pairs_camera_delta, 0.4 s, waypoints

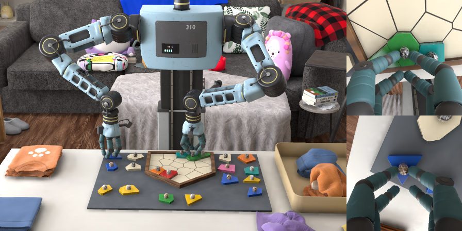R -251 149 2028, -6 93 36, 51 34 -79, 13, tips 19 -15 131, 19 14 131, -19 16 131, -19 -16 131. L 81 138 2038, 2 90 45, -98 -6 18, 11, tips 19 14 130, 19 -13 131, -19 -7 128, -19 7 128. Base. Camera 1755, 0 -92 -39

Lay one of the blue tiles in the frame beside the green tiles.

R: position x=+0 y=+0 z=+1 grip=-13 thumb thumb_x=+0 thumb_y=+6 thumb_z=-2 index index_x=+0 index_y=-7 index_z=-3 middle middle_x=+0 middle_y=-7 middle_z=-2 ring ring_x=+0 ring_y=+7 ring_z=-2 | L: position x=+0 y=-9 z=-4 rotation rx=+0.1 ry=+0.0 rz=-0.1 grip=+18 thumb thumb_x=+0 thumb_y=+10 thumb_z=+1 index index_x=+0 index_y=-10 index_z=+1 middle middle_x=+0 middle_y=-12 middle_z=+2 ring ring_x=+0 ring_y=+11 ring_z=+2 | base forward=+1 left=-1 turn_left=+0.0
